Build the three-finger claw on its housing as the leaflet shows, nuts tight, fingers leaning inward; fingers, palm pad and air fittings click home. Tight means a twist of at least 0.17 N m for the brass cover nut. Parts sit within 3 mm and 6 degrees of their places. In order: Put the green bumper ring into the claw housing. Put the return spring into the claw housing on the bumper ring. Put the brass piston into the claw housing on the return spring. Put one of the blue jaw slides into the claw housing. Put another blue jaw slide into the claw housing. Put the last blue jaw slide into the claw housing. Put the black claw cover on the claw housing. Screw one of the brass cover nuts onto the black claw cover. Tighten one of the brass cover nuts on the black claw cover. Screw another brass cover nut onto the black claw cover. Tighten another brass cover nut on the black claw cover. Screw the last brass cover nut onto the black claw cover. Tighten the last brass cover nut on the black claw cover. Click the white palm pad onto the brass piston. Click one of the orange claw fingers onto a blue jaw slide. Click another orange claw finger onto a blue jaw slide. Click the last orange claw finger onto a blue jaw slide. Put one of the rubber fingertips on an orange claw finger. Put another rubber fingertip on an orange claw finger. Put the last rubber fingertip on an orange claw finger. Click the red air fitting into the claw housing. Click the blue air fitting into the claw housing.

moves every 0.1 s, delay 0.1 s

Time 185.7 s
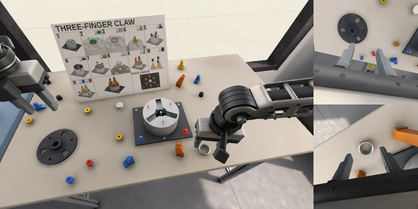C552 R540614297500600500400500510061e608537287 L423578307500600500598500521047e372527256 E500552

hold
hold
hold
R500505499500499499500
R499509499
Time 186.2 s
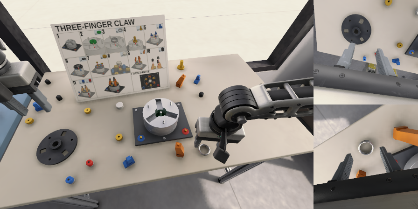C552 R539614297500600500400500510061e608537287 L420578306500600500598500522047e371527253 E500552

R499512499
R500513499
R500511500
R500508500
R500505500
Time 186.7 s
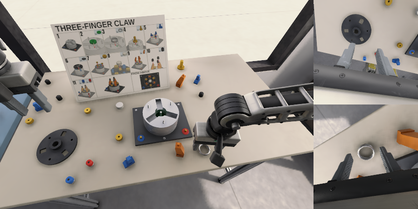C552 R539620297501600500400501509061e606540288 L420578306500600500598500522047e371527253 E500552

R500503500
hold
hold
R500500500500500500472
hold
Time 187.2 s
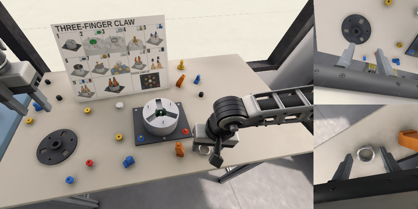C552 R539622297501600500400501509061e606541288 L420578306500600500598500522047e371527253 E500552

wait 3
R500500500500500500494
hold
hold
R500490500e501491501
R499479501
R496471503500501500500
